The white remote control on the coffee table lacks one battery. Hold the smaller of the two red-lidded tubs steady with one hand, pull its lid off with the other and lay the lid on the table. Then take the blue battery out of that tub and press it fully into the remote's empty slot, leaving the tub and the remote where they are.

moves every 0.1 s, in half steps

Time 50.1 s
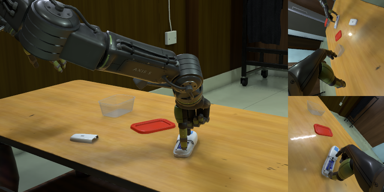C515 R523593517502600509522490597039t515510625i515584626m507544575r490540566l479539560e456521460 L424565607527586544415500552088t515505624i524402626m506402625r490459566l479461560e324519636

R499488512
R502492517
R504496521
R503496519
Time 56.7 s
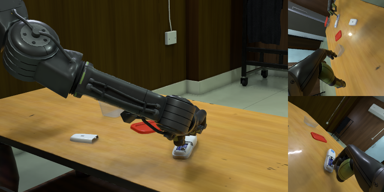C515 R521594508511588546521453586000t521544580i518548625m506544574r490540566l478539559e447530460 L424565607527586544415500552088t515505624i524402626m506402625r490459566l479461560e324519636

hold
hold
R500502500
R499506498
R498508501
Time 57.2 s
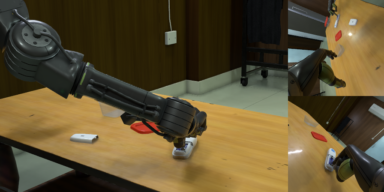C515 R521595508511588546521453586000t521544580i518548625m506544574r490540566l478539559e448530461 L424565607527586544415500552088t515505624i524402626m506402625r490459566l478461560e324519636

R499508503
R499510503
R496512502i499499500
R496516502
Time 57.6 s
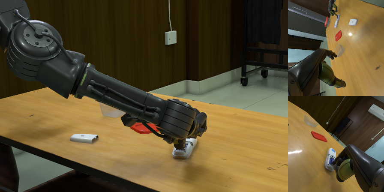C515 R521595508512588546521452585000t521544580i517548624m506544574r490540566l478539559e448530463 L423565607527586544415501552088t515505624i524402626m506402625r490459566l479461560e324519636

R497520504
R497526504
R497528504i499501500
R495530503i499502501
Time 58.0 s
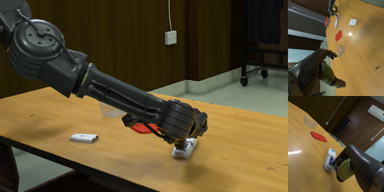C515 R522595509512587547521451585000t521544580i518546624m506544574r490540566l478539559e450531465 L423565607527586544415501552088t515505624i524402626m506402625r490459566l479461560e324519636

R495532503
Ri499503501
R494532501
hold
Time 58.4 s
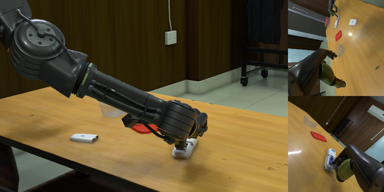C515 R522595509512587547521451585000t521544580i517549625m506544574r490540566l478539559e450531465 L423565607527586544415501552088t515505624i524402626m506402625r490459566l479461560e324519636

hold
R493528504
R492528506
R492528506i500496499
